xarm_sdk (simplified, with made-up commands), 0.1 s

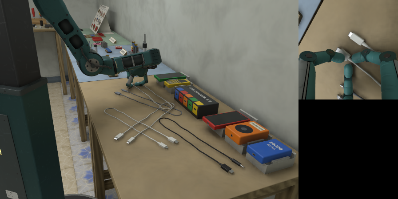R 451 -188 855, 26 35 -90, -55 -71 -44, 18, tips 0 -17 136, 15 9 136, -15 9 137. Base. Camera -637 -590 1296, 88 25 -41, 29 -96 2
arm.set_servo_cartesian([451.0, -187.9, 854.9, -154.1, 0.0, -37.4])
arm.set_gripper_position(101)
arm.move_thumb(0.0, -17.1, 136.4)
arm.move_index(14.7, 8.5, 136.0)
arm.move_middle(-14.9, 8.6, 136.6)
base.move(0.0, 0.0, 0.0)

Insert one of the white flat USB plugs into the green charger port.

arm.set_servo_cartesian([451.0, -188.0, 851.9, -154.1, 0.0, -37.4])
arm.set_gripper_position(102)
arm.move_thumb(0.0, -16.7, 136.3)
arm.move_index(15.2, 8.2, 136.2)
arm.move_middle(-15.4, 8.3, 136.7)
base.move(-0.1, 0.0, 0.0)
